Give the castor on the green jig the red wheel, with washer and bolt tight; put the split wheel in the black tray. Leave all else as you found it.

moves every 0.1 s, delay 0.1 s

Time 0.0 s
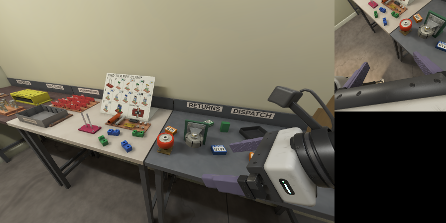C530 R526550294450570551573503568110e587586227

hold
B500497500
B501490500
B502481500
B503472500
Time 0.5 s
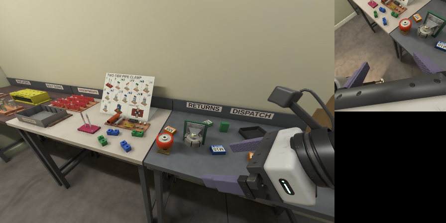C530 R526550294450570551573502568110e586586227

B504465500
B504462501
B504463501
B504468500
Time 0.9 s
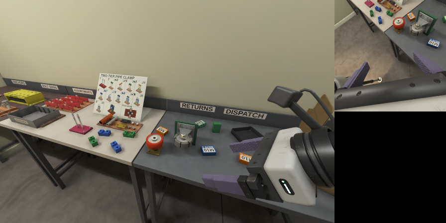C530 R526550294450570551573503568110e585586227

B503475500
B502484500
B500493500
hold
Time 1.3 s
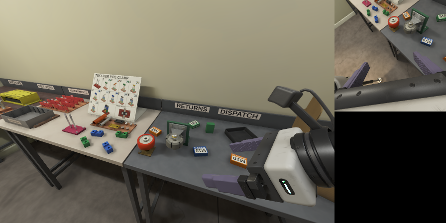C530 R526550294450570551573503568110e586586227

hold
hold
hold
hold
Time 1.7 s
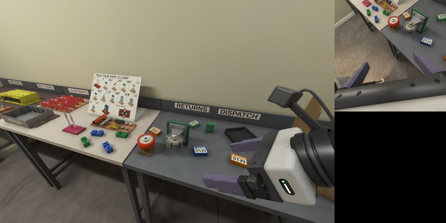C530 R526550294450570551573503568110e587586227

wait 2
Re501503511
Re503509521
Re503511526
R499502505498503500500
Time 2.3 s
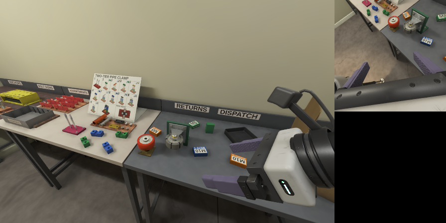C530 R526550294450570551573502569110e587588231

R497504512494508500500e501487500
R495509521489515499500e501472491
R494512531484522499500e501459495
R492515540482529499500
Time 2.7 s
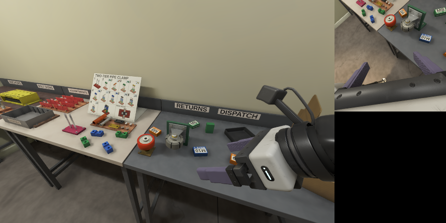C530 R525552298455574550580507560110e588584233

R491516545482534498500
R491517546484537497500
R491516547486538497500e486431523
R491515545490537497500e482438530
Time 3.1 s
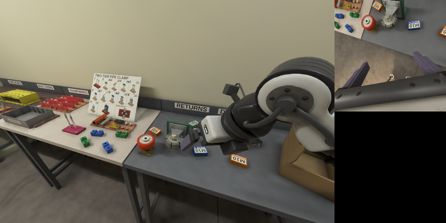C530 R522558315479587545597515517110e586559235

R492514541493534496500e482451539
R494511532495528496500e486471542
R495507523497520497500e492489539
R497504514499512498500e496498526
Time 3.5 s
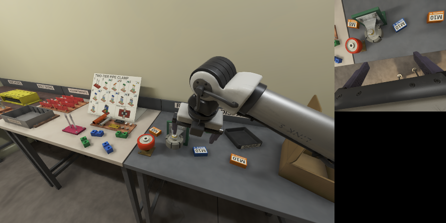C530 R519564331503593538595509470110e580539250

hold
hold
hold
hold
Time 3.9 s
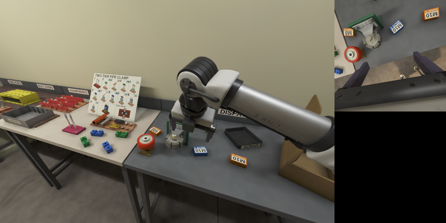C530 R518565335508593536591507460110e579539257

R498504506499504502460e501506512
R496508513497510505460e500509524
R493515521494516507460e495504531
R490519527492521508500e490495531
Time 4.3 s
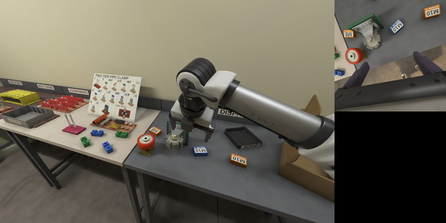C530 R517566337507594534589510455110e579541261

R488522532491525509460e485493536
R487524536490529509460e486506546
R487526538489530509470e484511549
R487526538489530508500e480507545
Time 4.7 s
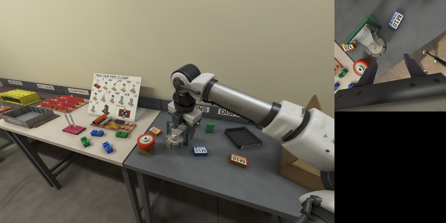C530 R513575349505598520567512427059e574540276

R489522534490528505500e479501536
R490519528491524503500
R492514521494518502500
R495510515496512502500
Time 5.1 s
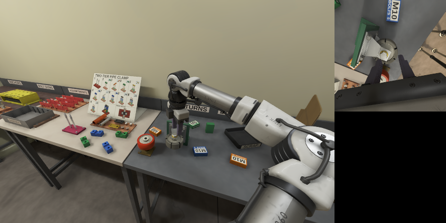C530 R508584363501600504533503406040e566542293

R498504507498506501500
hold
R500500500
hold
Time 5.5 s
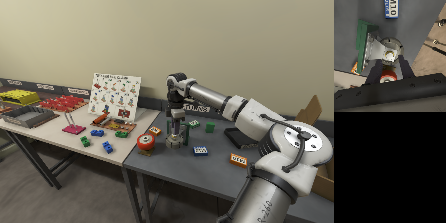C530 R507587367500600499522499403040e563543297

hold
R500505501
R500511501
R500514500500501500500
R500513500
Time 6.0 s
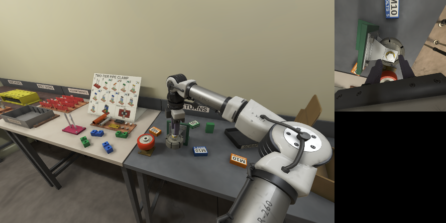C530 R507589367500600500523500403040e563544297

R500511500
R500509500
R500506500
hold
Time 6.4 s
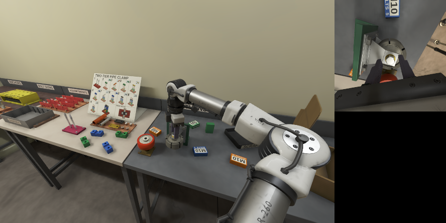C530 R507593367500600500522500402040e564545297

hold
R500499500500500500460
hold
hold
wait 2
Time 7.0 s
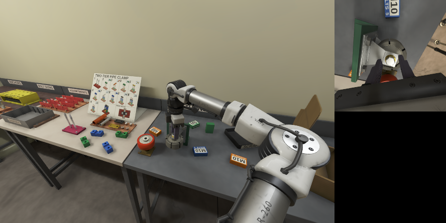C530 R507594367500600500522500402033e564546297

hold
hold
hold
R500500500500477500500
R500500500500454500500
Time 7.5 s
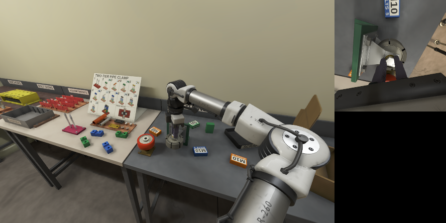C530 R507594367500600500522500402020e564546297

R500500500500442500500
R500500500500441501500
R500500500500441501500
R500500500500441501500
